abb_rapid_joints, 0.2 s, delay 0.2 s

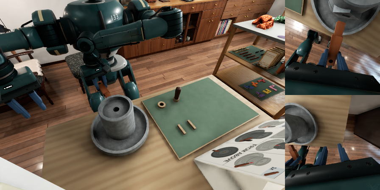R joints 101 67 -82 112 -78 104 -148, 398 -301 227, 1 3 -100, 27 -96 -3, 34. L joints 102 -3 -95 110 -80 82 -60, 263 -86 131, -1 2 -100, 16 -99 -2, 27. Torso joints 346. Base. Camera 772 -113 535, -65 30 -70, 43 90 -2
T_ROB_R: MoveAbsJ [101.1,66.7,-81.6,112.1,-77.6,103.9,-148.1], vmax, fine, tool0;
T_ROB_R: g_MoveTo 33.6;
T_ROB_L: MoveAbsJ [101.8,-2.7,-95.0,109.7,-79.9,81.6,-59.8], vmax, fine, tool0;
T_ROB_L: g_MoveTo 26.7;
Set_torso [346.3];
Set_base [0.0,0.0,0.0];

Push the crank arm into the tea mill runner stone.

T_ROB_L: MoveAbsJ [100.6,-3.4,-96.3,106.5,-81.3,80.9,-62.4], vmax, fine, tool0;
T_ROB_L: g_MoveTo 0.3;
